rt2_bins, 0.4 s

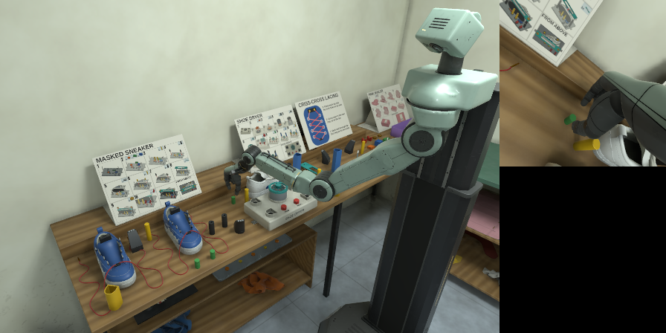R 297 -732 83, 0 -2 -100, 0 -100 2, 24, tips 19 26 149, 20 87 150, 8 52 89, -14 48 79. Base. Camera 1085 420 952, -54 -70 -47, -79 62 -1

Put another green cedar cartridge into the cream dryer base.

0 128 128 105 127 128 128 219 128 132 128 128 124 128 128 128 128 128 128 128 128 128 128
